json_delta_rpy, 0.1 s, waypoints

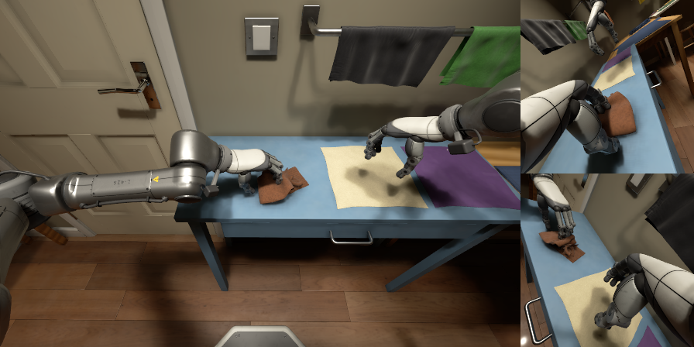R 504 -304 952, 1 0 -100, 84 54 0, 64, tips 12 11 134, 25 91 135, 6 92 136, -11 91 131. L 515 -12 856, 10 -26 -96, -35 89 -28, 60, tips 12 -13 134, 25 -89 135, 7 -88 135, -11 -89 131. Base. Head 0 48. Camera 133 -1 1329, 67 0 -75, 0 -100 0

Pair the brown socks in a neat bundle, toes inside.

{"right": {"position": {"x": -0.1, "y": -0.4, "z": 0.0}, "rotation": {"roll": 0.3, "pitch": 0.1, "yaw": 0.4}, "grip": 0.63, "thumb": {"thumb_x": 0.5, "thumb_y": -0.2, "thumb_z": 0.0}, "index": {"index_x": -0.3, "index_y": 0.6, "index_z": 0.0}, "middle": {"middle_x": -0.3, "middle_y": 0.1, "middle_z": -0.2}, "ring": {"ring_x": 0.0, "ring_y": 0.4, "ring_z": 0.0}}, "left": {"position": {"x": 0.2, "y": -0.2, "z": -9.6}, "rotation": {"roll": 0.3, "pitch": -0.2, "yaw": -0.2}, "grip": 0.56, "thumb": {"thumb_x": 0.4, "thumb_y": -0.9, "thumb_z": 0.0}, "index": {"index_x": 0.0, "index_y": 0.2, "index_z": 0.0}, "middle": {"middle_x": 0.0, "middle_y": 0.2, "middle_z": 0.0}, "ring": {"ring_x": 0.0, "ring_y": 0.2, "ring_z": 0.0}}, "base": {"forward": 0.1, "left": 0.7, "turn_left": 0.1}, "head": {"pan": -0.2, "tilt": -0.6}}
